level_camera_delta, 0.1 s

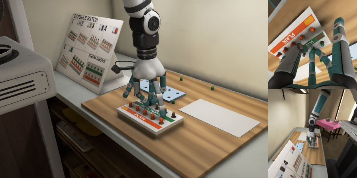R 19 399 775, 0 100 0, 79 0 61, 9, tips 0 -12 146, 93 -30 145, 9 10 146, -8 9 146, -92 -30 144. Base. Camera 451, -3 41 91, 100 8 0

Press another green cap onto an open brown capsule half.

R500499499500500500501t500499499i503499499m500501499r499501499l497499499 B500500500
